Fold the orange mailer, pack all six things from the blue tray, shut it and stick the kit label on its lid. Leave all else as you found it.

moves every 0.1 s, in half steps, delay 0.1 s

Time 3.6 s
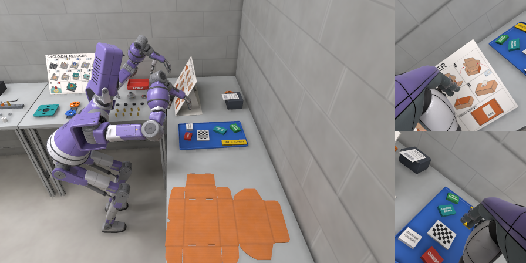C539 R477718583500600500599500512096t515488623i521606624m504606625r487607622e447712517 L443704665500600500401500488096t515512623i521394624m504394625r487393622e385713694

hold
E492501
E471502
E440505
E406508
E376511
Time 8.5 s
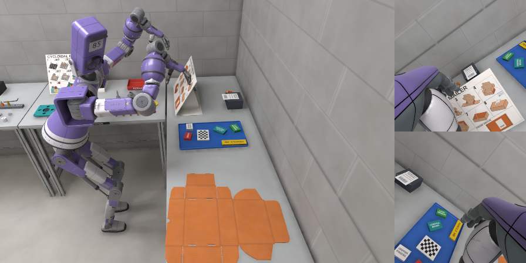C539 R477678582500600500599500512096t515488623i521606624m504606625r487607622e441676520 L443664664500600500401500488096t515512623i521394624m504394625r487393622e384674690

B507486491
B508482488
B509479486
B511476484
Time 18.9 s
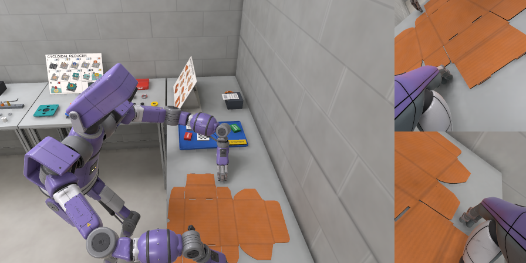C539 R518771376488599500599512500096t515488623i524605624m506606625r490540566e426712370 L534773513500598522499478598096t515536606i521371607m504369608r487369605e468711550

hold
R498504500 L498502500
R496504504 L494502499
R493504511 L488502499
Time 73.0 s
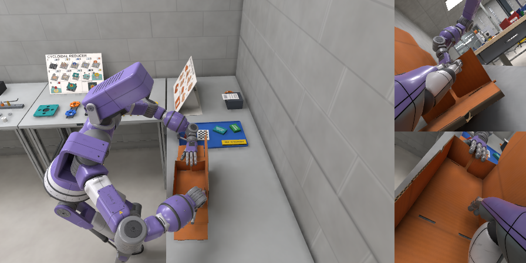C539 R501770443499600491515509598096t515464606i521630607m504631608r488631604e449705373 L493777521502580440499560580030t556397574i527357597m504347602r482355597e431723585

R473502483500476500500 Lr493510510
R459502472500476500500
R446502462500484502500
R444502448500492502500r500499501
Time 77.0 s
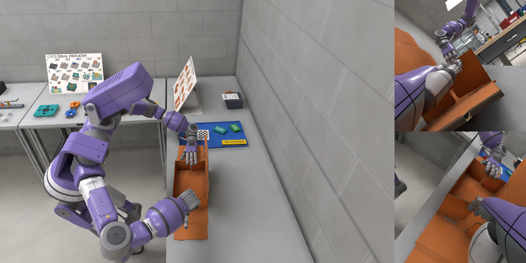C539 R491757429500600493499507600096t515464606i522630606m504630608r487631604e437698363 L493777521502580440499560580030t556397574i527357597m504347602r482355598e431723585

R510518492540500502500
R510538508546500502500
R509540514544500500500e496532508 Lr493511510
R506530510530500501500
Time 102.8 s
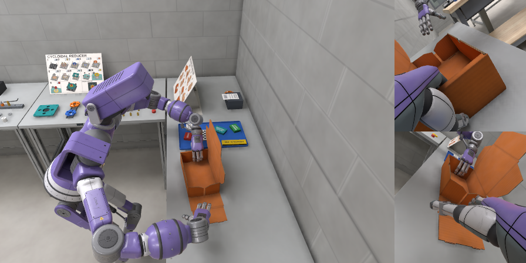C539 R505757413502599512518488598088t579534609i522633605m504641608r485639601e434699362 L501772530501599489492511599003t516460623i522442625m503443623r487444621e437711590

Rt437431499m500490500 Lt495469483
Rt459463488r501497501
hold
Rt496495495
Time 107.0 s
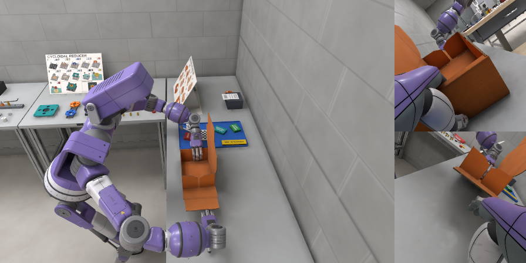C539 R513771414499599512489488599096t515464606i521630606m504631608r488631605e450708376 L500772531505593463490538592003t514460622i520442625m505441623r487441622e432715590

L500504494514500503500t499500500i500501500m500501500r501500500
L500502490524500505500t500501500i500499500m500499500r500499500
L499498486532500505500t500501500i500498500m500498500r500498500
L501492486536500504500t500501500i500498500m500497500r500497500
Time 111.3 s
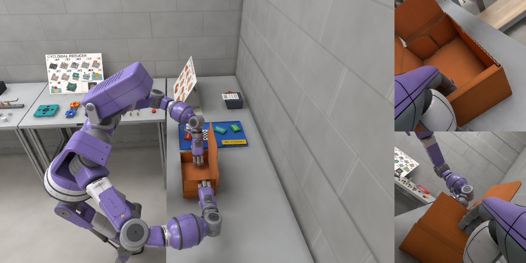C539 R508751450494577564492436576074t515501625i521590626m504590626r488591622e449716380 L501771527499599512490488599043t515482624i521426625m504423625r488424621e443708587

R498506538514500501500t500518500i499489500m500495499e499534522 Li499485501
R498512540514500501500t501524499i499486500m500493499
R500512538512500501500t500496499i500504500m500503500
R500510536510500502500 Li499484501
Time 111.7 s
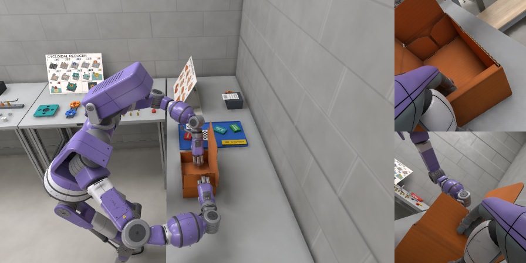C539 R507752458493570571493429570047t516520625i520579626m504585625r488590621e449722384 L501771527499599512490488599043t515482624i521426625m504423625r488424621e443708587

R500512536508500502500e497530526 Lm501501501
R499512532506500502500i500507499
R499512532i500506499m500502500
R499510530i500506499m500502500 Li498483500
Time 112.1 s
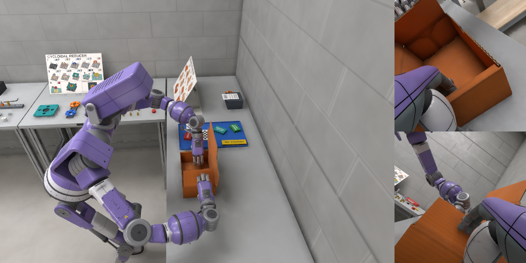C539 R507753464492566574493425566070t515504624i521590625m504588625r488591622e449727389 L501771527499599512490488599043t515482624i521426625m504424626r488424621e443708587

R499512528i500501500m500504501 Lm500501501
R499512524
R501510522i500498501 Li499483500
R503506514
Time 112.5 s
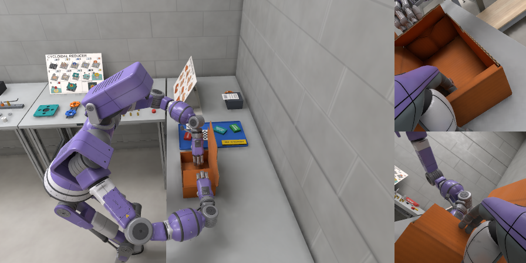C539 R506755469492566574493425566073t515504624i521591625m504591625r488591622e449728391 L501771527499599512490488599043t515482624i520424625m504424626r488424621e443708587

R502504506i500499500
hold
Li500484501
R502502502498500500500t500504500i500498500m500498500r500497500
R502504504490500498500t500506500i500494500m500495500r500495500
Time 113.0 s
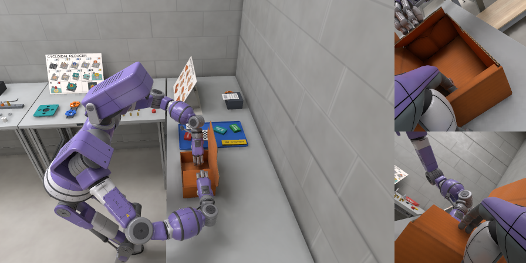C539 R506755470492567574493426566072t515504624i521590625m504592625r488590622e449729391 L501771527499599512490488599043t515482624i520424625m504424626r488424621e443708587

R502506506482500499500 Li501484500m499501500
R502508506474500497500t500505500i500495500m500495500r500495500
R502510506472500497500t500499500i500495500m500495500r500495500
R502510508470500497500t500499500i500495500m500495500r500495500 Li501485501
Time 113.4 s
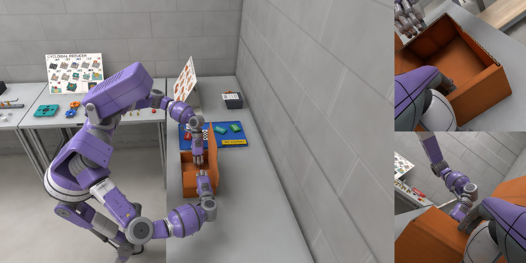C539 R506756470494578562492437577062t515509624i521585625m504588626r488584622e451725389 L501771527499599512489488599044t515482624i521423625m504425625r488424621e443708587

R502510508470500497500i500495500m500495500r500495500
R502512506470500497500i500495500m500495500r499495500e518468491
R502516506470500497500t500508500m500498500r499498500 Li500486501
R502518504468500497500
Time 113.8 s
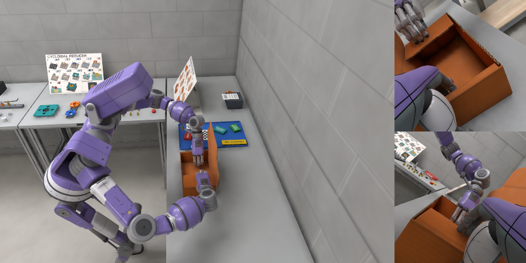C539 R506759471495589545491455589059t515509624i521581625m504584626r487578622e454719388 L501771527499599512489488599043t515482624i521423625m504425626r488424621e443708587

R502520504470500497500t500509500i500496500m500498500r500499500
R502522502472500497500t500506500i500495500m500497500r500498500 Li500486501m500499500
R502524502472500497500t500505500i500494500m500496500r500497500
R502526502472500497500t500505499i500494499m500496499r500496500 Li500487501
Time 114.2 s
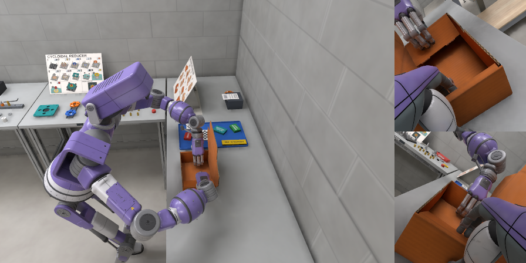C539 R506763471497597525490475596047t515518624i521578625m504581626r487577622e458715389 L501771527499599512489488599043t515482624i521424625m504425625r488424621e443708587

R502526504472500497500t500505499m500496499r500496500
R502526502474500497500t500505500i500495500r500496500
R502524502476500497500t500504500m500498500
R502518502478500499500t500505499i500496500m500498500r500499500 Li501487501
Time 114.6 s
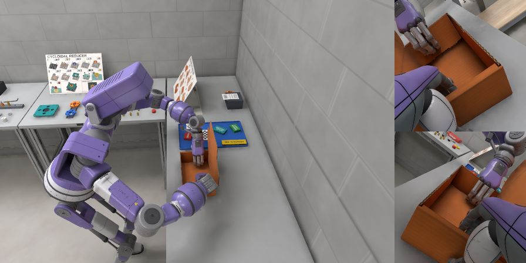C539 R506768470500600506490494599039t515522624i521573625m504577625r487572622e462712392 L501771527499599512489488599043t515482624i521424625m504425625r488424621e443708587

R502514500480500499500t500506499i500494500m500496500r500499500e517482513
R502512498484500499500t500508499m500496500r500499500
R504510498486500499500t501508499i500494499m500496500
R502508498t501509499i500494499m500496500r500498500 Li500488501
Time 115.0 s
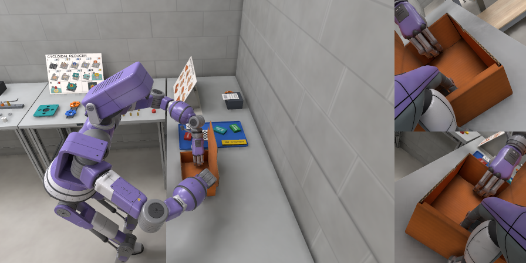C539 R506770469500600494490506599030t515526623i521569625m504573625r487571622e464709394 L501771527499599512489488599043t515482624i521424625m504424625r488424621e443708587

R502506498t501510498i500493499m500496500
R502504496t501511498i500492499r500498500
R502504496504498500500t501512497i500490498m500496499r500498500
R502504494506500500500t501513497i499489498m500496499r500498500
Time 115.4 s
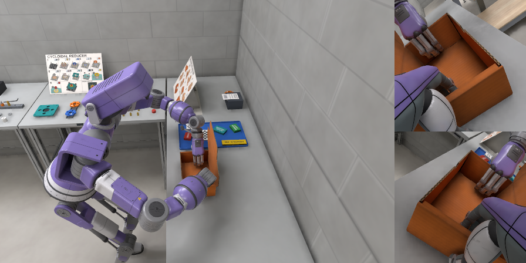C539 R506770469501600494490506599027t516528624i521569625m504570625r487569622e464709394 L501771527499599511489488599043t515482624i521424625m504424625r488424621e443708587

R504502494510500502500t501514496i499488497m500495498r500498499
R504500494514500501500t501515496i499487497m500495499r501497499 Lm501500500
R504500494516500503500t501516496i500486497
R504500494514500501500t502516495i500485496m500495499
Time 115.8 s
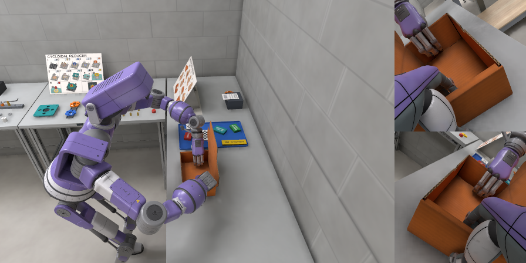C539 R506770468500600503490497599023t515530623i521568626m504569625r488568621e462711392 L501771527499599511489489599043t515482624i521424625m504424625r488424621e443708587

R504498494512500501500t502517494i500484495m500493498r500498500 Li500489501
Rt502518494i499482494
R502498498504500500500t502518494i499482494m500492497r500497500
R502498500t502518494i499483495r500497499
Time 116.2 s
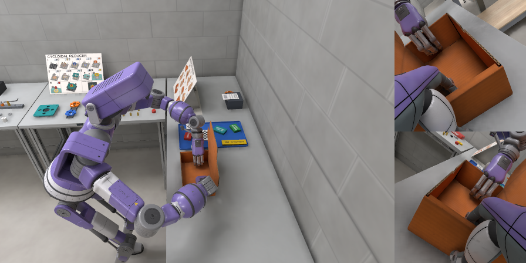C539 R506770468499600508490492599017t516533623i521565625m504566624r488566621e460713391 L501771527499599511489489599043t515482624i521424625m505424625r488424621e443708587

Rt502519493i499483494m501494498
Rt502520493r500498500
Rt502522492i499484494m500495499
Rt502523491i499484494m500495499
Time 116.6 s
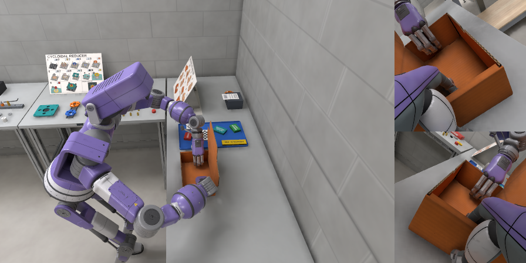C539 R507770467500600508490492599012t515535623i521561624m504562623r488564621e460713390 L501771527499599512489488599043t515482624i521424625m505425625r488424621e443708587

Rt503524490i499483494m500495499r500497500
Rt503525489i499484494m500495499r500497499
R502500506496500500500t503526489i500485495m500496499r500497499
R500502508490500500500t503527488i500486495m500496499r500497499
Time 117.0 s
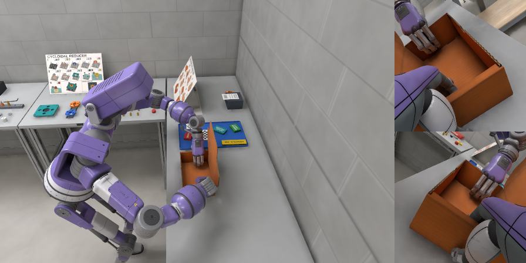C539 R507770467500600507490493599005t515538622i520556624m504558623r488561620e460712390 L501771527499599512489488599043t515482624i521425625m505425625r488424621e443708587

R500504508484500499500t504528487i500484494m500495499r500498500
R500506508482498499500t504530486i499483493m500494498
R500508508482498499500t504531485i498482492r500499500 Li500488501
R500510506484500499500t504532484r500498500
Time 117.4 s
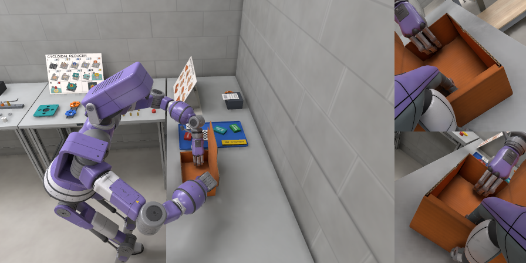C539 R507770467501600496490504599004t516537623i521555624m504556623r488559620e463710393 L501771527499599512489488599043t515482624i521425625m505425625r488424621e443708587

R500510504488500499500t504533482m501495497
Rt505534482i504481492r500498500
R502510502500500502500t505535481i503481491m501494497r500498499
R502508502504500502500
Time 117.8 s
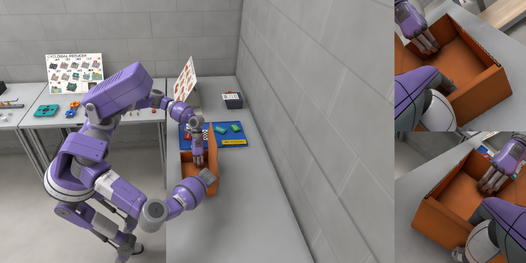C539 R506770467501600491490509599004t515537623i517555624m505556622r488557620e464709394 L501771527499599512489488599043t515482624i521425625m505425625r488424621e443708587

R502508500508500502500t505537479i503480490r500498499
R500508500512500501500
R500508498516500503500
R500508498516500503500e488510489
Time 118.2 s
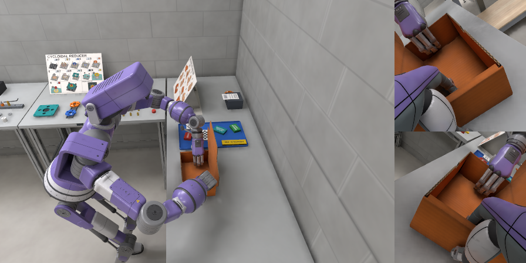C539 R507770467500600499490501599003t515538623i519555624m505556623r488557620e462711392 L501771527499599512489488599043t515482624i521425625m505425625r488424621e443708587

R502508498518500503500e488510489
R502508498516500501500t505535481m500492497
R502506500514500501500 Li501488501
R502506500512500501500
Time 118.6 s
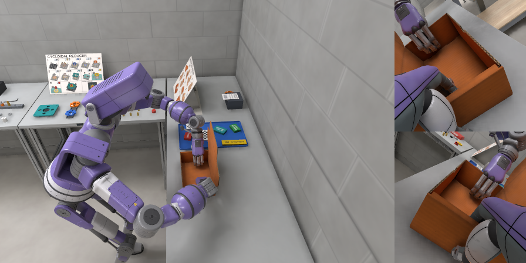C539 R507770467499599511490489599003t515538622i519556624m505557623r488558620e460713390 L501771527499599512489488599043t515482624i521425625m505425625r488424621e443708587

hold
Rt504534481i501478489m500491495r501496499
hold
hold
R500508502502500502500
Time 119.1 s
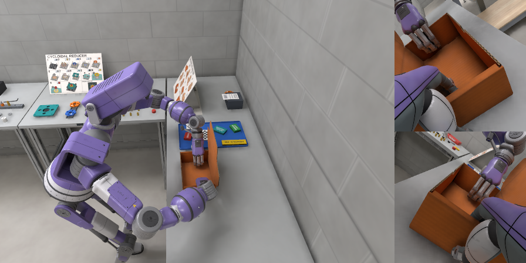C539 R507770467499599514490486599003t516539622i521556624m505557623r488558621e459714389 L501771527499599512489488599043t515482624i521424625m505425625r488424621e443708587

R500510502
R500514500504500502500 Li500488501
R500516500504500502500t503533482i499479490r500495498
R498518500504500502500
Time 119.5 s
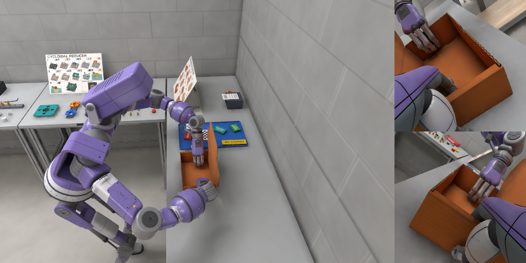C539 R507770467499599516490484598003t516539622i521556625m505557623r488558621e458714389 L501771527499599512489488599043t515482624i521424625m505425625r488424621e443708587

R498520500
R498522502492500500500
R498524504480500499500t503532483m500490494r501494498
R498524506470500499500
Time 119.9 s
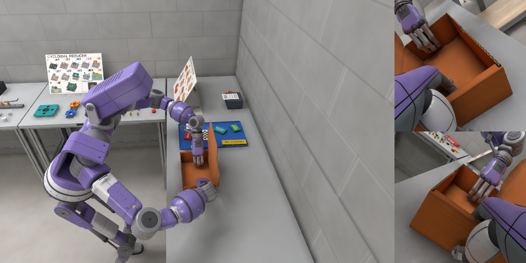C539 R507771467500599512489488599003t516539622i521557625m504557623r488558621e459713390 L501771527499599512489488599043t515482624i521424625m505425625r488424621e443708587

R498526508464500500500t505535480i499478489m500492497r500496499
R498526508462500500500
R498528506462500498500 Li501488501
R498528504466502497500
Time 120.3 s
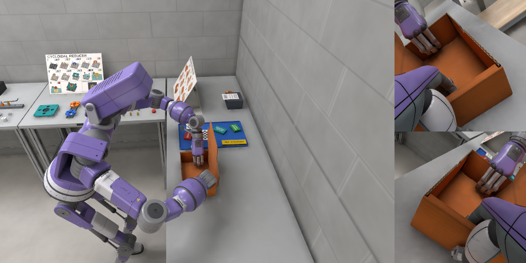C539 R507771467502599488489513599003t516538623i520555624m504556622r487556620e465708395 L501771527499599512489488599043t515482624i521424625m505425625r488424621e443708587

R498528502472502499500e521486529
R498528500482500501500r501497499
hold
R500526496 Li501488501
